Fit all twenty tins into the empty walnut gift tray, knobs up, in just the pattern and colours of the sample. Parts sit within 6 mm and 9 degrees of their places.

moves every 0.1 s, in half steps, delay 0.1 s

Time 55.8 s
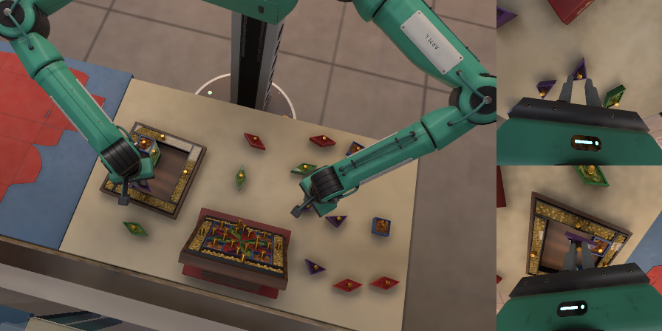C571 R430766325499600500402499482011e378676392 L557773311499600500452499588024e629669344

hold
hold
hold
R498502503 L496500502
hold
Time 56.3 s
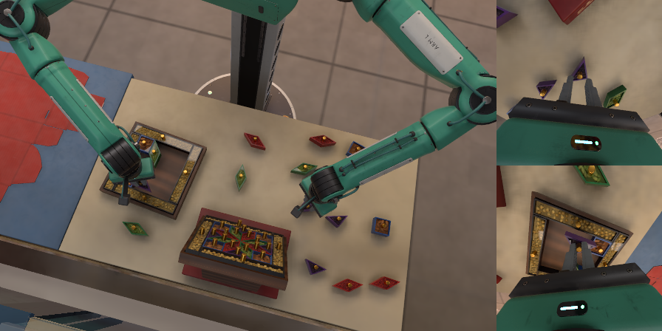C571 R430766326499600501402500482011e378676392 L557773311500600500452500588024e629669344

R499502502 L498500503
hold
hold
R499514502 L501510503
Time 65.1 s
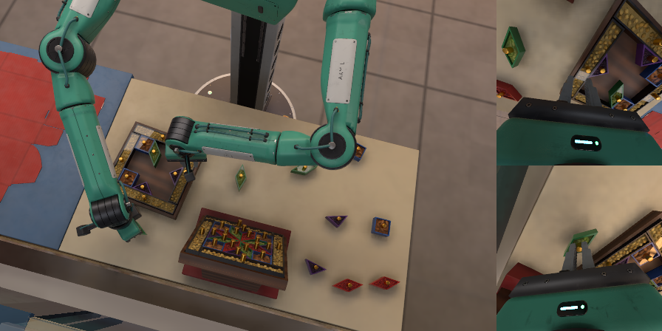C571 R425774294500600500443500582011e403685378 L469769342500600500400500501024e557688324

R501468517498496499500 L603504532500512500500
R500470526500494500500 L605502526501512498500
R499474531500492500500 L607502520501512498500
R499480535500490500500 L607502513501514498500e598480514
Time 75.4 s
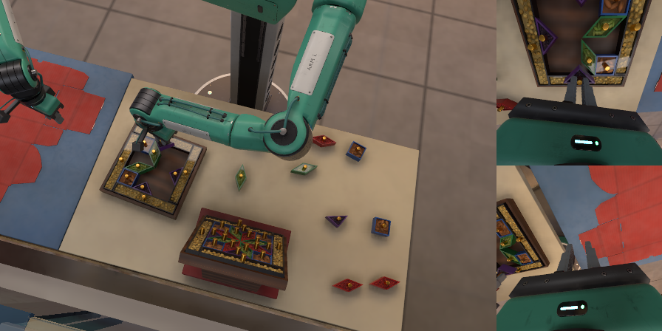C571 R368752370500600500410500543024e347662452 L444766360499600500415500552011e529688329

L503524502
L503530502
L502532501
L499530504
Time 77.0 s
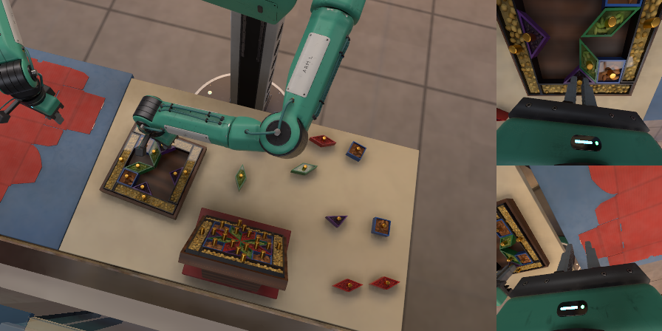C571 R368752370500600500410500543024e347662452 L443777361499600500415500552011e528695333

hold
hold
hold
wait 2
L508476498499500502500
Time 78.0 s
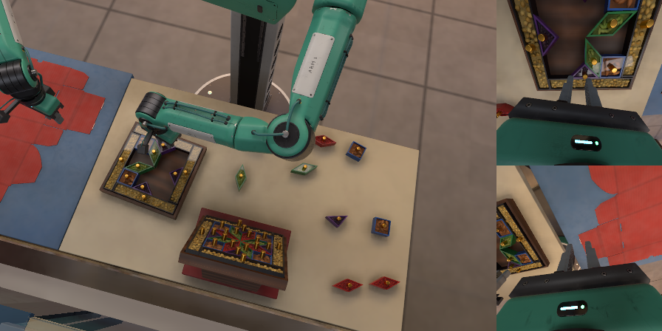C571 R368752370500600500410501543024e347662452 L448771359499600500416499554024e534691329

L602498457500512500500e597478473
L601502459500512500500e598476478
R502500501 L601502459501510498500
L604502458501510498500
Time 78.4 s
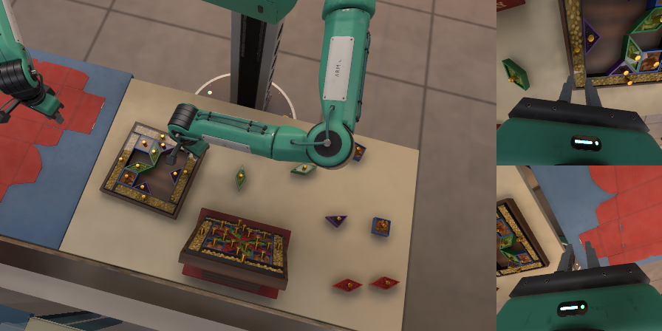C571 R368752370500600500410500543024e347662452 L470769349498600499421499561024e555685323

L602502457500510500500
L604500458498512499500e597472502
L603500460499512497500e594468507
L601502459501510498500e592470513
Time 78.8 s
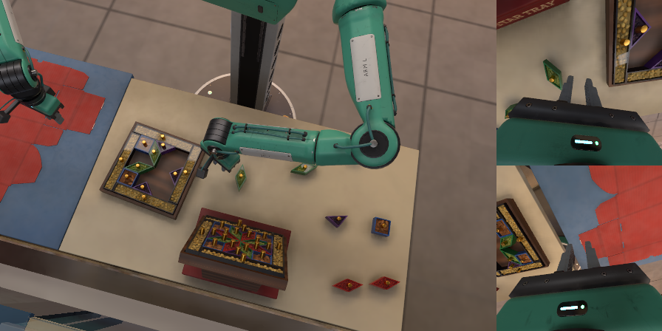C571 R369752370500600500410500543024e347662452 L492769340499600499426500567024e578681322

L602502457500510500500
L604502458500510500500
L603502460501510498500
L603502460501512498500e582472532
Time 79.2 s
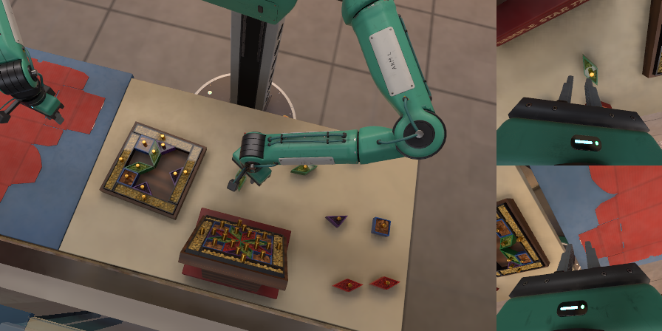C571 R369752370500600500410500543024e347662452 L514769330499600500431500573024e599675326

L601500459500512500500e580468536
L600500458498510499500e575476539
L601502459498510499500e571476542
L602502457500510500500
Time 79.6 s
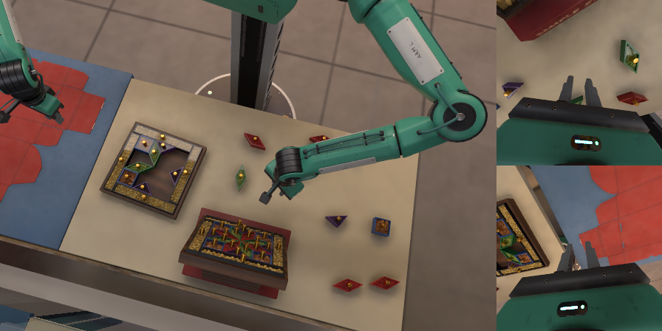C571 R369752370500600500410500543024e347662452 L536769321499600500438500578024e617669334

L601500459500510500500
L601502459501512498500
L601502459499512497500
L598502459498510499500e541486539
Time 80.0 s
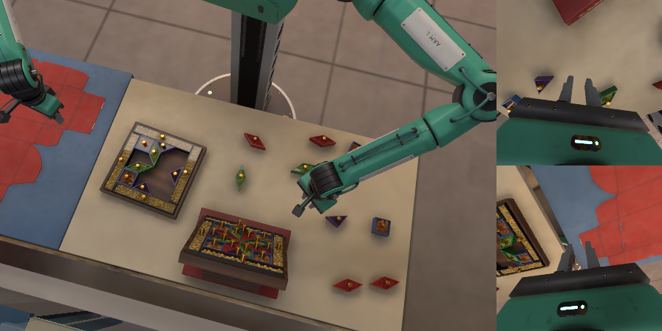C571 R369752370500600500410500543024e347662452 L558769311499600500445500583024e630665344

L595506462500510500500e531484530
L575518470500508500500e517498518
L549528480e508508510
L524520492498502499500e498504499
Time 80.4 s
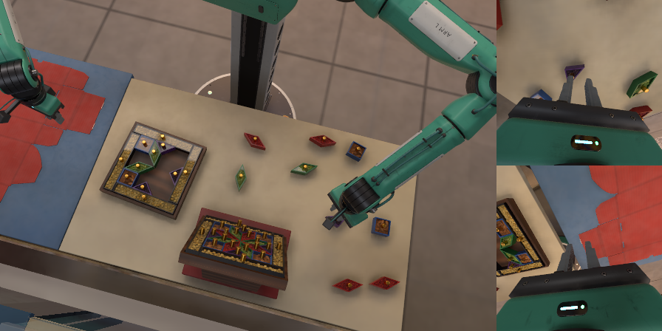C571 R369752370500600500410500543024e347662452 L578771303500600500451500587024e637663351

L507506500
hold
L501502503500500500500
L500502500
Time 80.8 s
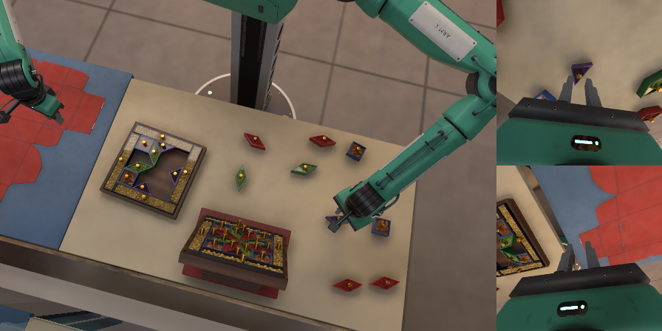C571 R369752370500600500410500543024e347662452 L581773301500600499452500588024e638664351

hold
hold
L501500503
hold
L499500504
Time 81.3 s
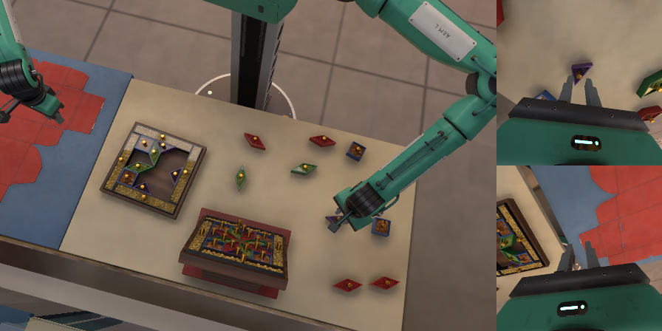C571 R369752370500600500410500543024e347662452 L581773301500600500452500588024e638664351

hold
hold
hold
L500512500
L500524500
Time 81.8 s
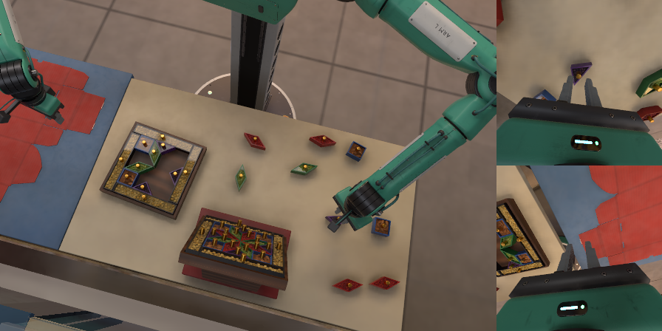C571 R369752370500600500410500543024e347662452 L581773302500600500452500588024e638664351

L502530501
L502526501
L501516503
L501506503
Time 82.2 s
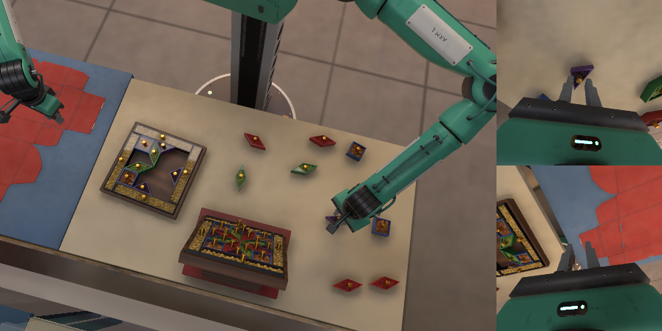C571 R369752370500600500410500543024e347662452 L581779301500600500452500588024e636666350

hold
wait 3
L500502500
hold
hold
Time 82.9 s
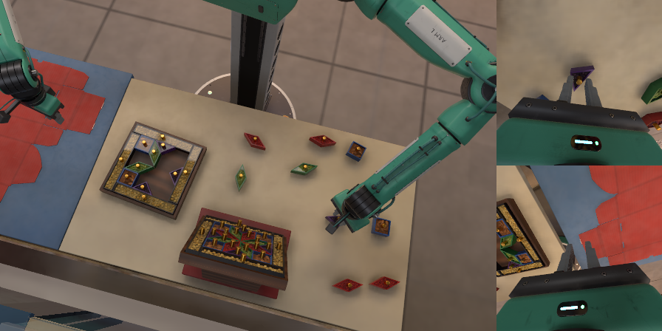C571 R369752370500600500410500543024e347662452 L581779301500600500452500588024e635666349

hold
L501500503500500500476
hold
hold
hold
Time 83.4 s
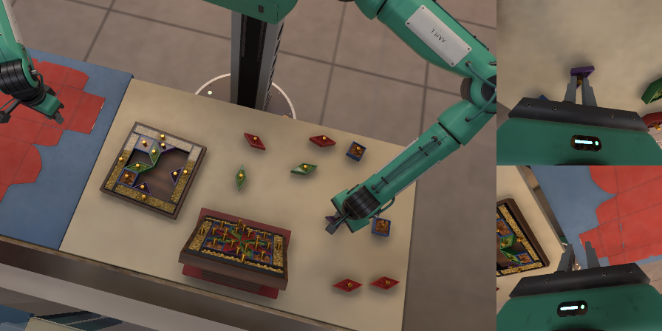C571 R369752370500600500410500543024e347662452 L581779301500600500452500588011e635666349

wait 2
L499474502
L496446502500498500500
L475430510500494500500
L447432518500490500500
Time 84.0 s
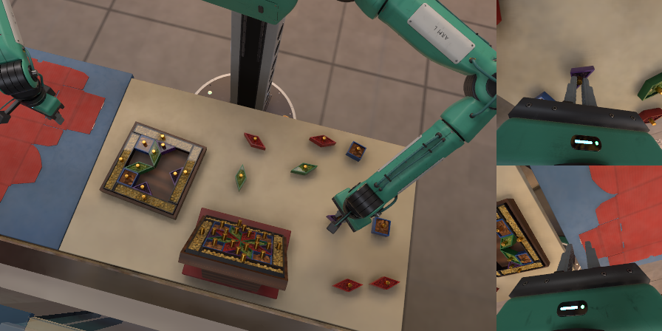C571 R369752370500600500410500543024e347662452 L581775301500600500452500588011e638664351

L421454525500484500500e481488478
L402478529500480500500
L396494530500478500500
L397500533502478501500
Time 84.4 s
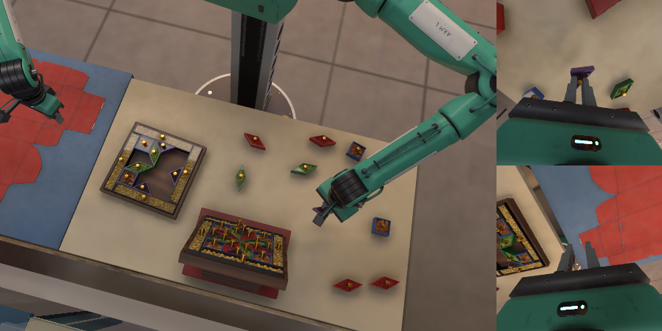C571 R369752370500600500410500543024e347662452 L565763306500600499442501581011e634662347

L394500533502478501500e439510448
L397502533500478500500e431510448
L397502533500478500500e429512451
L394500533499478502500
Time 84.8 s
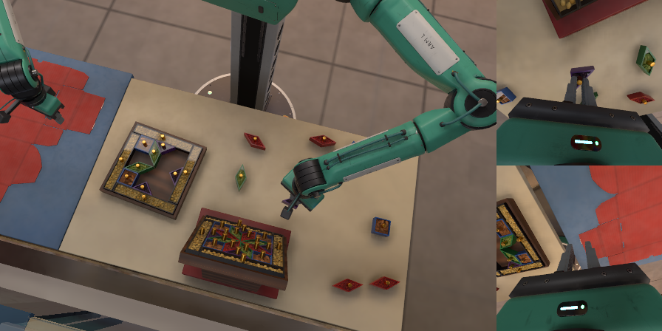C571 R369752370500600500410500543024e347662452 L545763312500600500431500572011e621665336

L397500533500478500500
L397500533500478500500
L397502533499478502500e410518465
L395502532499478502500e410518470
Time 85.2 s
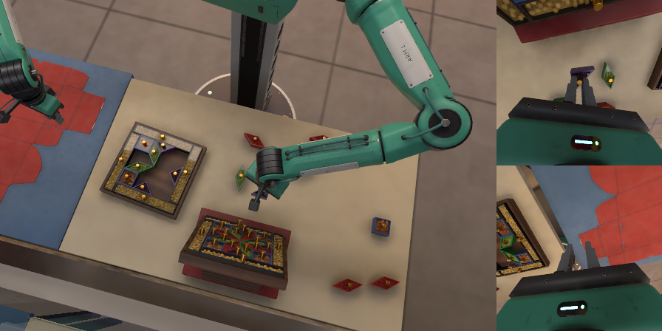C571 R369752370500600500410500543024e347662452 L519763320501600500418500557011e603669327

L395502532500478500500e405520473
L397502533500478500500e403522480
L395498532499478502500e404518485
L397500533499478502500e403520491
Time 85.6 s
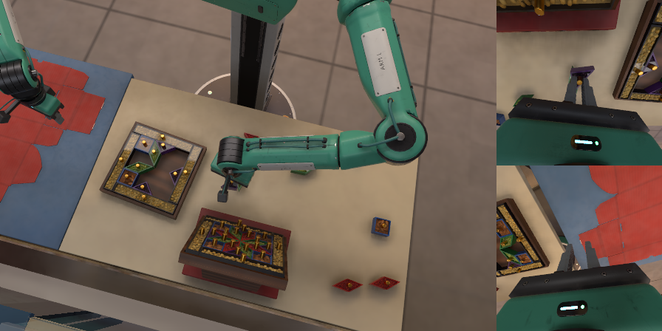C571 R369752370500600500410500543024e347662452 L496763327501600500410501543011e582674321

L397500533499478502500e401520497
L397500533500478500500e402520503
L397500533502478501500e399516508
L400500532499478502500
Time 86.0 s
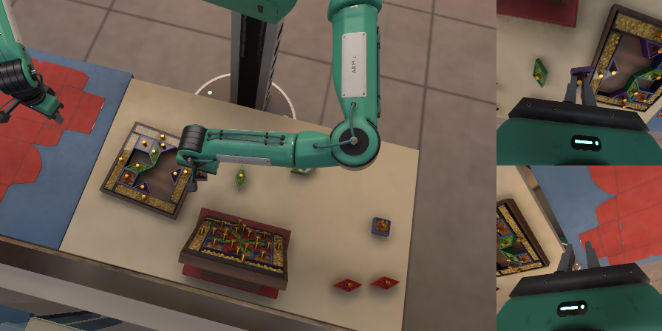C571 R368752370500600500410500543024e347662452 L473763334501600500404501527011e560678320

L400500532499480502500
L397502533499480502500
L397500533499478502500e400514532
L397500533499478502500e399506537
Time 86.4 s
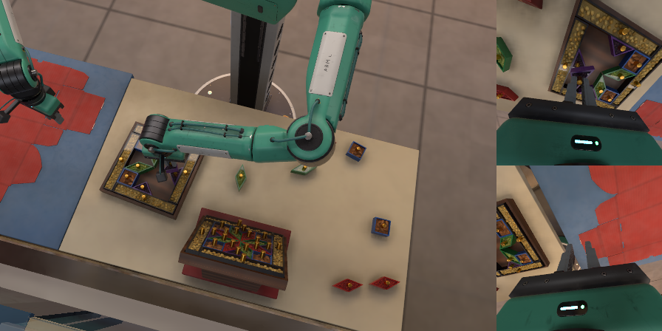C571 R368752370500600500410500543024e347662452 L450763341501600501401501511011e538683325

L398502531499478502500
L406504529499480502500
L424510524499484502500
L446516517499488502500
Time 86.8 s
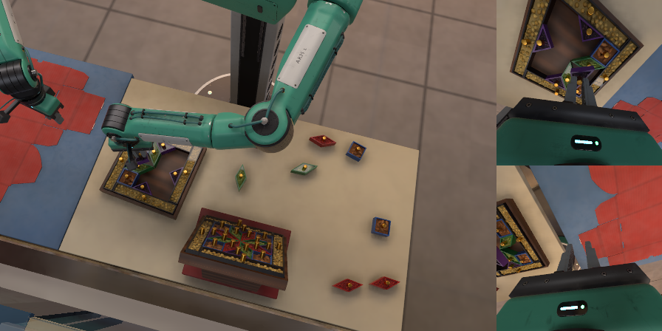C571 R368752370500600500410500543024e347662452 L427763348501600501400501494011e516685334

L475514510
hold
L503500499
L503500499
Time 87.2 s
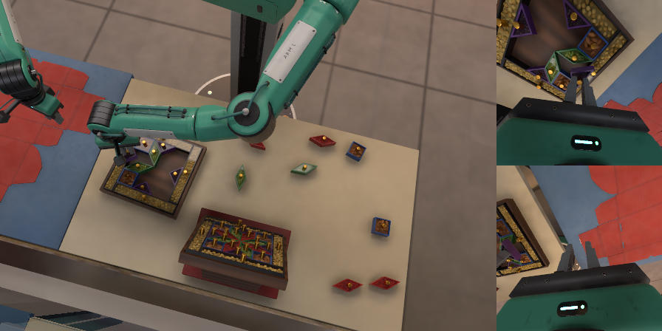C571 R368752370500600500410500543024e347662452 L419766350500600500401500488011e509688340

hold
L503506499
L503510499
L503512499500498500500
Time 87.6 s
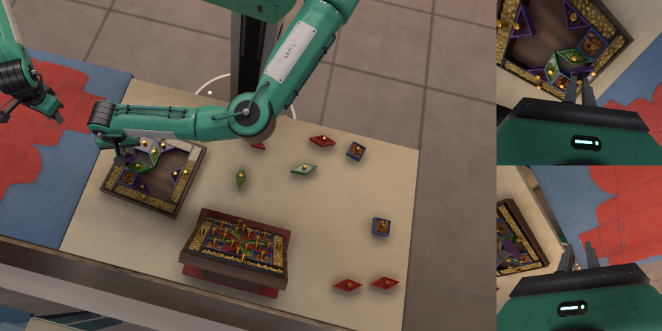C571 R368752370500600500410500543024e347662452 L419766350500600500401500489011e509688340

L501512498
L502512501
L502510501e496498502
L502510501
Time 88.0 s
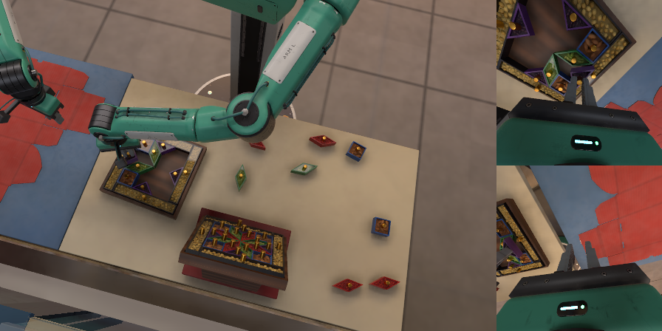C571 R368752370500600500410500543024e347662452 L419768350500600500401500488011e509689341

L502512501
L503514502
L502512501
L502510501
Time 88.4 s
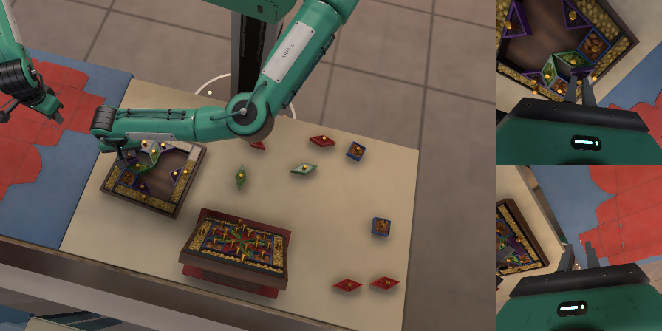C571 R368752370500600500410500543024e347662452 L419771350500600500401500488011e508690341

L503510499
L503512499
L500512500
L500512500
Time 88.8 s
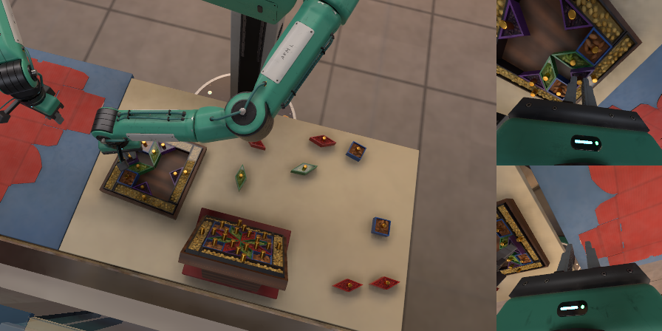C571 R368752370500600500410500543024e347662452 L419773349500600500401500488011e508691342

L503512499
L503512499
L502510501
L502508501
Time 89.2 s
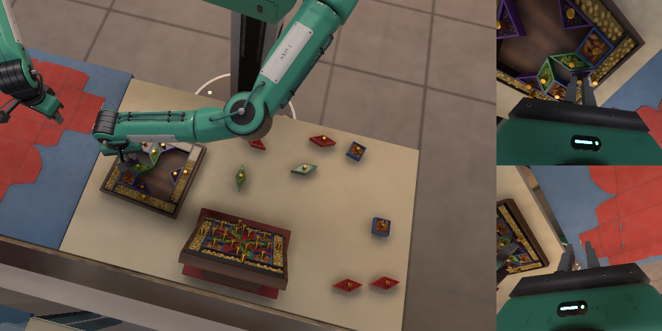C571 R368752370500600500410500543024e347662452 L419776349500600500401500488011e508693343

hold
hold
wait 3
L504500501
hold
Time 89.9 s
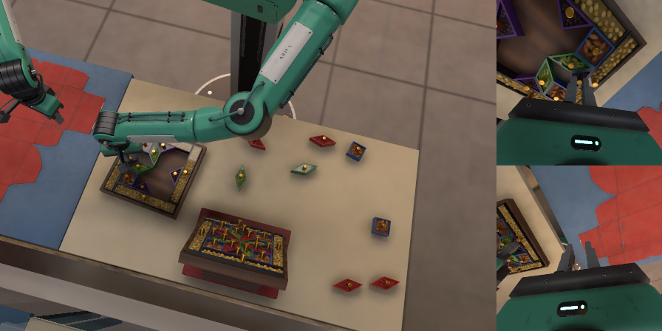C571 R368752370500600500410500543024e347662452 L419777349500600500401500488011e507693344

hold
hold
L502500501500500500513
hold
hold
